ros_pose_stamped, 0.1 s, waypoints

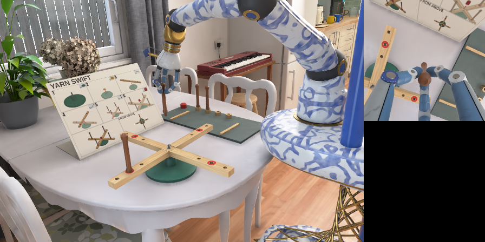R 556 201 210, 28 8 -96, -17 -98 -13, 8, tips 0 -12 145, 10 7 145, -9 6 144. Base. Camera -166 961 499, 60 -71 -37, -78 -63 -6
pose: {position: {x: 0.5556, y: 0.2008, z: 0.2100}, orientation: {x: -0.985, y: 0.093, z: -0.134, w: 0.054}}
gripper: {position: 0.0077}
thumb: {thumb_x: 0.0000, thumb_y: -0.0124, thumb_z: 0.1450}
index: {index_x: 0.0104, index_y: 0.0067, index_z: 0.1451}
middle: {middle_x: -0.0092, middle_y: 0.0056, middle_z: 0.1443}
base: {forward: 0.0000, left: 0.0000, turn_left: 0.000}

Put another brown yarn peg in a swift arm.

pose: {position: {x: 0.5650, y: 0.2746, z: 0.2086}, orientation: {x: -0.987, y: 0.065, z: -0.133, w: 0.061}}
gripper: {position: 0.0048}
thumb: {thumb_x: 0.0000, thumb_y: 0.0050, thumb_z: 0.1344}
index: {index_x: -0.0129, index_y: -0.0073, index_z: 0.1275}
middle: {middle_x: 0.0114, middle_y: -0.0066, middle_z: 0.1290}
base: {forward: -0.0001, left: 0.0001, turn_left: 0.000}
